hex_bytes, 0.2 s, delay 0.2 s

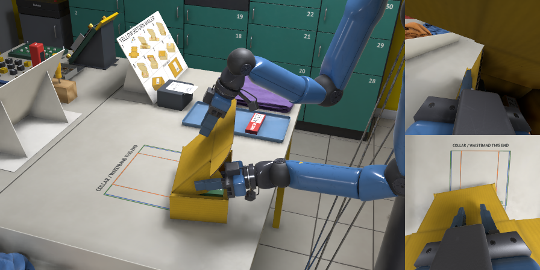R 26 664 1156, -39 92 4, 9 0 100, 36. L 10 759 1015, -98 19 2, 0 -9 100, 8. Base. Camera 877, 1 51 86, 100 -2 0

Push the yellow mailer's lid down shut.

7F17FF7FE8008008009E87F57E97AD7B280288B961800800800
